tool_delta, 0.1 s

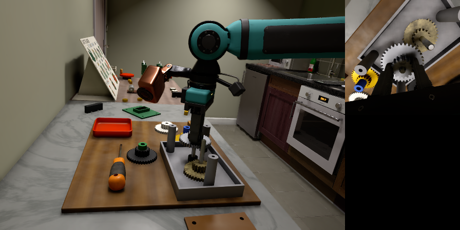R 81 234 562, 0 100 0, -34 0 -94, 34. Camera 334, 3 32 95, 100 -9 0

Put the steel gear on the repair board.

R500500465500500500466
